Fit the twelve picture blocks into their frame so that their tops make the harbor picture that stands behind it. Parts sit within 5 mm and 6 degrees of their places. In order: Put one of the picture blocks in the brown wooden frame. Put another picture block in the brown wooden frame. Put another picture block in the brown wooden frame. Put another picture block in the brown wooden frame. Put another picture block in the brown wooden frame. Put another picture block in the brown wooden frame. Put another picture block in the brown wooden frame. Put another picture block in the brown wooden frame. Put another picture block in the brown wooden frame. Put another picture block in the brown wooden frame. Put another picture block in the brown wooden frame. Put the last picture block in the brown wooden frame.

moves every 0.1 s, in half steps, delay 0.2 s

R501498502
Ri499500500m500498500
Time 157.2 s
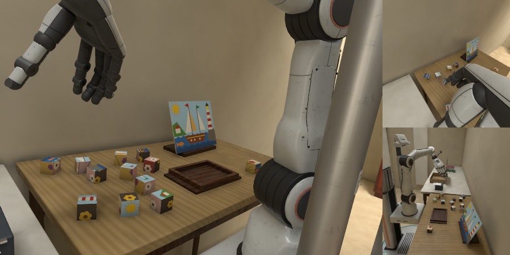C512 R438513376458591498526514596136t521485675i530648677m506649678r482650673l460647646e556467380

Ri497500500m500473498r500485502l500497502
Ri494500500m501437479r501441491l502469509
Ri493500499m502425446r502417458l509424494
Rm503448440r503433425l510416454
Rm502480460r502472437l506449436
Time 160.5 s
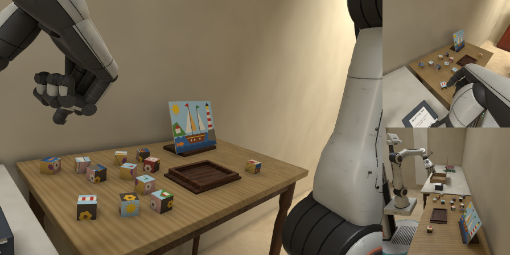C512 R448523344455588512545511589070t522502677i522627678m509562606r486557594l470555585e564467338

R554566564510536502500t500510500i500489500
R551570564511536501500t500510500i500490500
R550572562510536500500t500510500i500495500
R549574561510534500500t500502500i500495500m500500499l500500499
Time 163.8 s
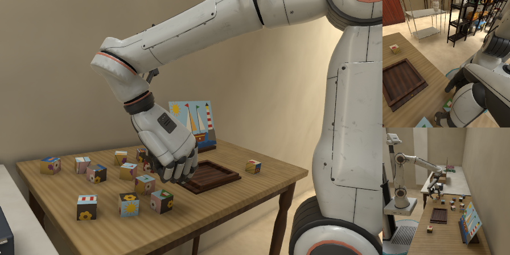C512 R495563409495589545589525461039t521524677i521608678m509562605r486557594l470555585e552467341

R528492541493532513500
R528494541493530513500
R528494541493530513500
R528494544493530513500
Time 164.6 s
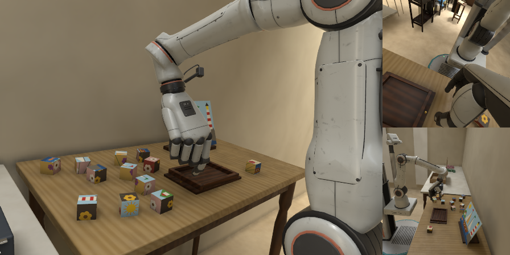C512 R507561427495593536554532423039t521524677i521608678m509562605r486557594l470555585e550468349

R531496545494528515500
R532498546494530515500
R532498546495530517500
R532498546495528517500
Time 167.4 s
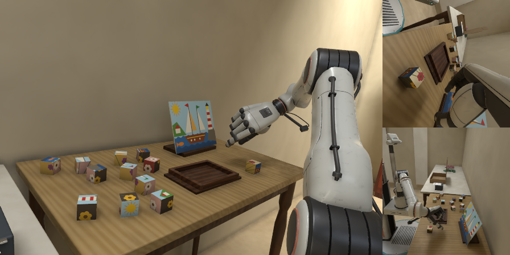C512 R554563499454575547428499431039t521524677i521608678m509562605r486557594l470555585e576492397

R499498498500500500500
hold
hold
hold
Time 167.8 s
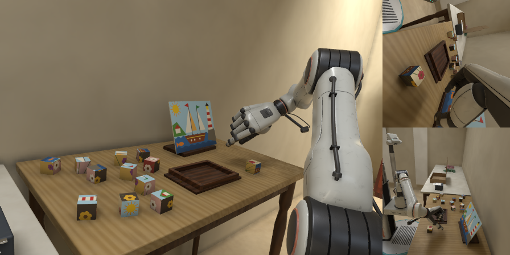C512 R554563499454574548427499432039t521524677i521608678m509562605r486557594l470555585e577493397

hold
R499496496
hold
R499496496
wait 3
R491496492500498500500
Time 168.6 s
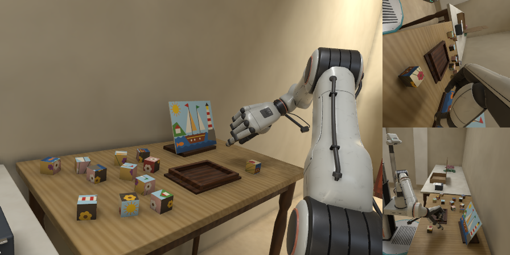C512 R554563499454574548427500432039t521524677i521608678m509562605r486557594l470555585e577492396

R480496485501496502500
R463492473503492500500
R449492462504490502500
R431490450503486503500
R422492445503484503500
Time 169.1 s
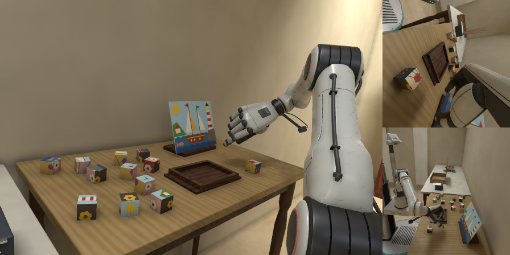C512 R549562495452573548430500429039t521524677i521608678m509562605r486557594l470555585e573488393

R418492443501482504500
R420494441502482506500
R418500440502482506500
R417504441501482504500
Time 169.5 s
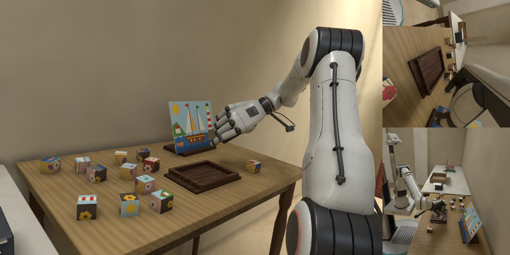C512 R534561485446571544437501422039t521524677i521608678m509562605r486557594l470555585e568483387

R417508441501482504500
R418510443502482506500
R420512441502482506500
R421514443501482504500
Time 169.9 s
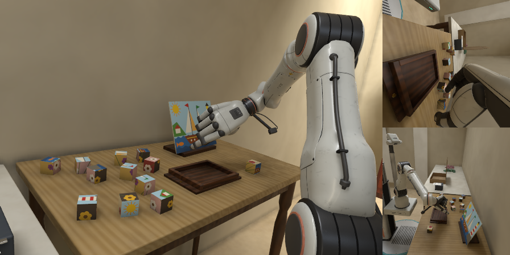C512 R513562471437568538449501414039t521524677i521608678m509562605r486557594l470555585e561478380

R429516450499484506500
R442514460499486506500
R461510470500490503500
R475504482500494503500
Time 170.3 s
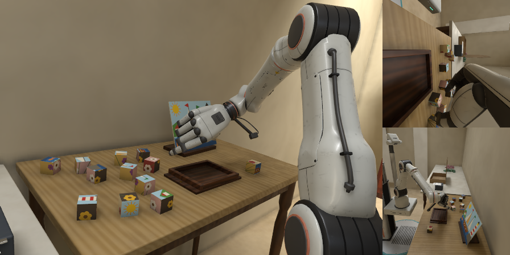C512 R496565459431565531459500409039t521524677i521608678m509562605r486557594l470555585e556477377

R490500490
R497500497
hold
hold
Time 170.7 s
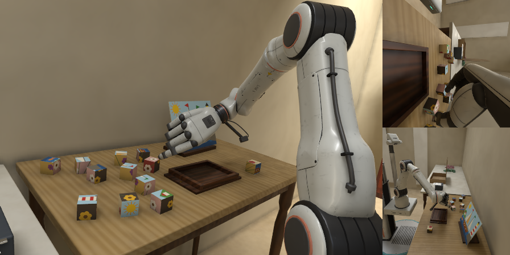C512 R492566456429565528463500407039t521524677i521608678m509562605r486557594l470555585e555477377

hold
hold
R503498500
hold
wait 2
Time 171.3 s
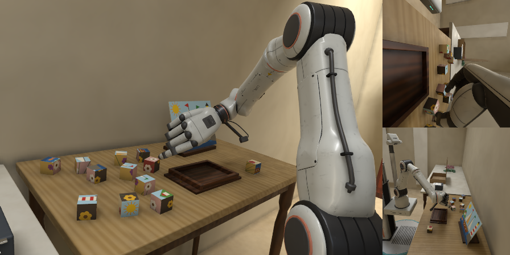C512 R492566456429564528463500407039t521524677i521608678m509562605r486557594l470555585e555477377

R483518504
R465538510t500502500i500498500
R457546514t500506499i500494499m500500499r500500499l500500499
R462538513t500504500i500497500m500500501r500501500l501500500
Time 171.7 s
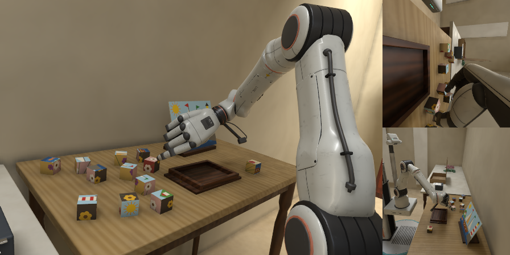C512 R489569457429564528463499407039t521524677i521608678m509562605r486557594l470555585e555478378

R472530510503500500500t500503500i500497500m500500501r500501500l501500500
R479522506t500510499i501490499m500500498r500500498l500500498
R490512503t500501500i500498500m500501500r500499500l499500500
Rt501509499i501491499m500500498r500500498l500500499
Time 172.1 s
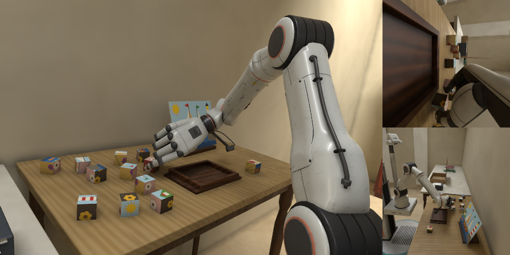C512 R481578460429564528463500407028t521532677i522602678m509561605r486558593l470556584e551482385

Rt500497500i500503500m500500502r500500501l501500501
Rt499500500i499499500
Rt499504501i499495501
Rt500510500i500490500
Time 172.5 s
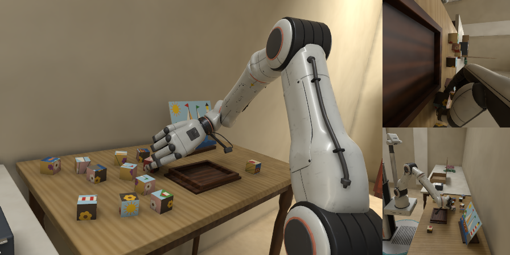C512 R481578460429564528463500407025t521534676i522599678m509561605r486557593l470555584e551482386

Rt501505499i501495499m500501499
Rt501512497i501488497m500500496r500501497l500501497
Rt502521494i503480494m500499495r500500496l501500496
R500496497t502522494i503479494m500500495r500500496l501501496
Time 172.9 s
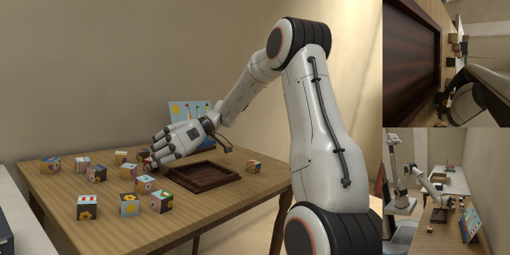C512 R481578460429564528463500407019t521538676i522595678m509562604r486557593l470556584e551482386

R500482497503500500500t502523494i503479494m500500495r500500496l501501496
R502466499507498499500m500500496r500500496
R503446497516496497500m500500496r500501496l500501497
R503434497521492494500t502522494m500500496r500501496l500501497
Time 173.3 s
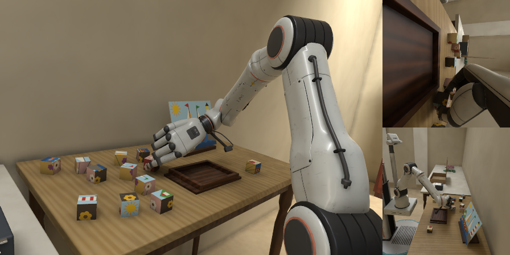C512 R481575460429564530464503407017t521539676i522594678m509561597r486557587l470557578e551481384

R503444500524488488500m500500496r499501496l500501497
R503466503523486484500m500500496r499501496l500501497
R504484505522486482500
R504492505521484481500m500502498r500502498l500501498
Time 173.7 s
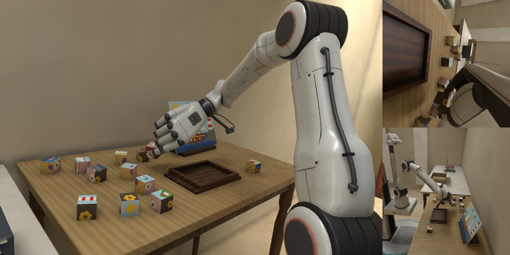C512 R482564461431564535472521406017t522539676i522594678m509562592r486558582l469558574e551476375

R504498505521484478500
R505498503521484478500
R505498503521484478500i503478494m500501499r499502499
R507496505519484479500
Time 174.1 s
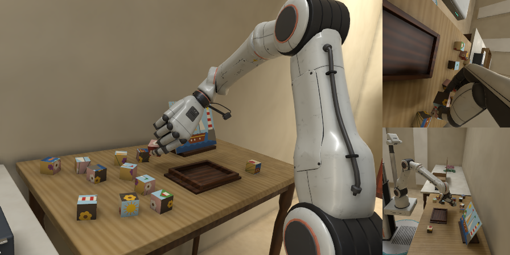C512 R482564462436568537486537408018t522539676i522594678m509563590r486560580l469559573e550475373

R504496505518484478500
R505496503518484478500
R505498503521482478500
R505498503521482478500
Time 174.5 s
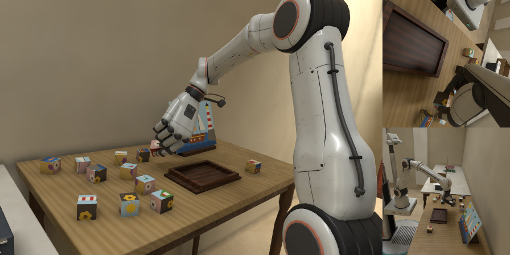C512 R484564464443572540507552415018t522539676i522594678m509564589r485561580l469560572e548474370

R505498503518484478500
R504496505518484478500
R505498503519482479500
R505498503519482479500
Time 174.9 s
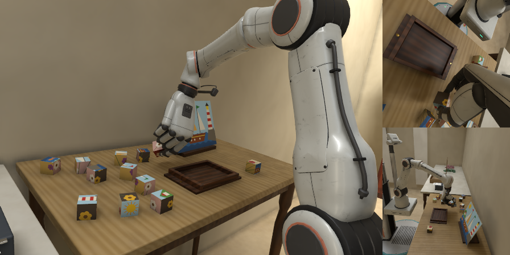C512 R485564465449575543524560424018t521539676i522594678m509564589r485561580l469560572e546474368

R505500503517482479500
R505500503517482479500
R505500503518482478500
R505500503518482478500
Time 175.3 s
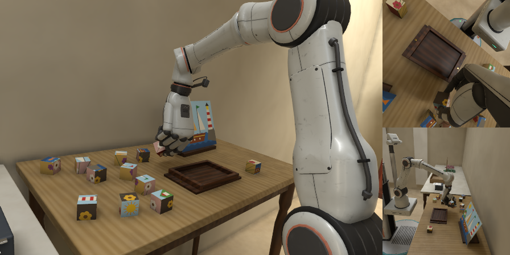C512 R487564466455576547547564440018t521539676i522594678m509564589r485561580l469560572e544473364

R505500503517482479500
R505500503517482479500
R505500503515480477500
R507502505515480477500
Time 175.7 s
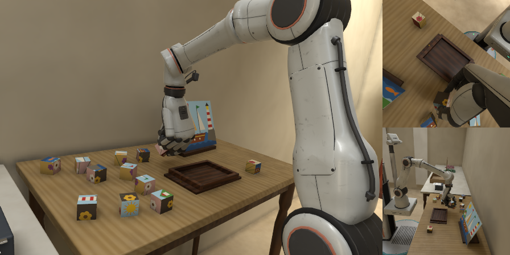C512 R488565468460577550563563454018t521539676i522594678m509564589r485561580l469560572e543472362

R507502505515480477500
R507502502514480479500
R505502503514480479500
R508502504514480479500
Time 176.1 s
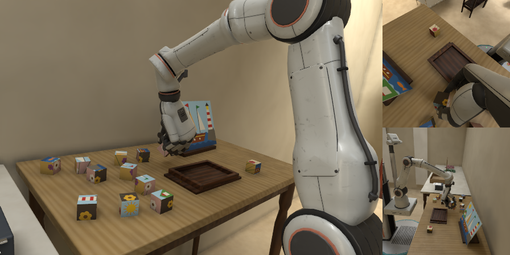C512 R489565469465577553580554474018t521539676i522594678m509564589r485561580l469560572e542472360

R507502505517480479500
R508502504514480479500
R507502505514478479500
R507502505514478479500
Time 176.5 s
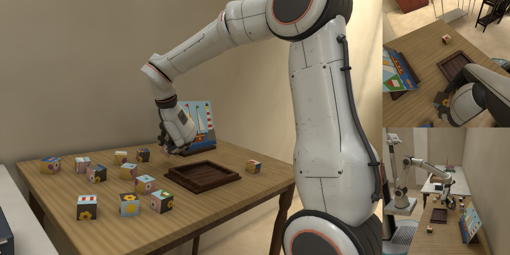C512 R491566470469577555591542493018t521539676i522594678m509564589r485561580l469560572e542472358

R507504505512478480500
R507504505511480478500
R508502504511478478500
R508502504512478480500
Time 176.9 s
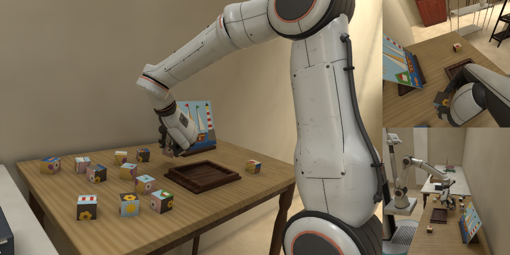C512 R492567472472577557596526512018t521539676i522594678m509564589r485561580l469560572e542471357

R508502507512478480500
R508502507511478478500
R507502505511480481500
R507500502509484485500
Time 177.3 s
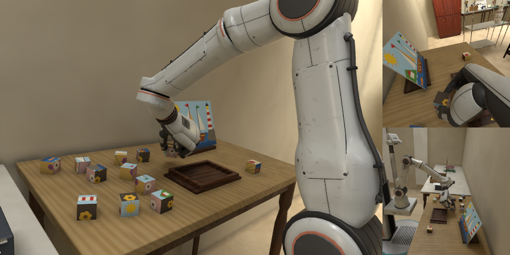C512 R494568473473577558595512528018t521539676i522594678m509564589r485561580l469560572e542471355

R504500502505490491500
R504500502503494495500
hold
hold
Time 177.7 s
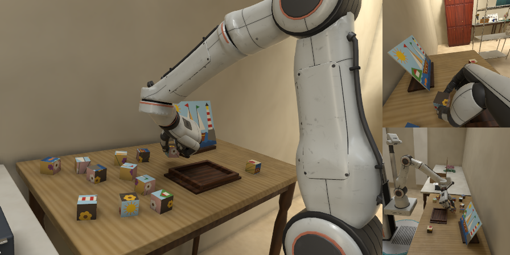C512 R495568474475577559592500539018t521539676i522594678m509564589r485561580l469560572e543471355

hold
R499516498
R497534500
R500538500
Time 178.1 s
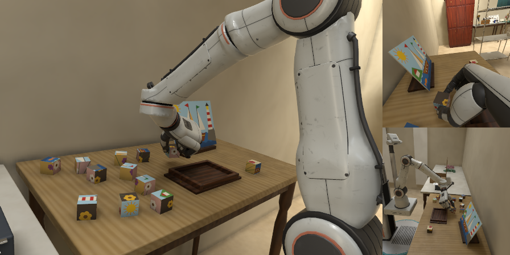C512 R495570474475577559592500539018t521539676i522594678m509564589r485561580l469560572e542471355

R502528499502500499500
R503520497
R502512499t502517496i502484496
Rt501506499i501494499
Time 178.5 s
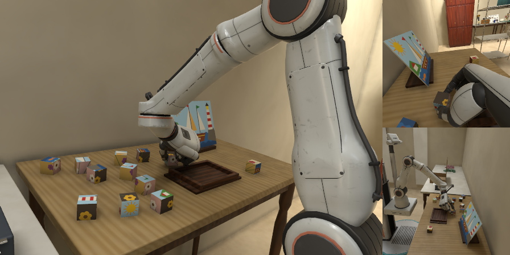C512 R494577474475576560592499539018t521539676i522594678m509564589r485561580l469560572e539472358

Rt500499500i500501500
Rt500499500i500501500
Rt500498500i500501500
Rt500498500i500502500
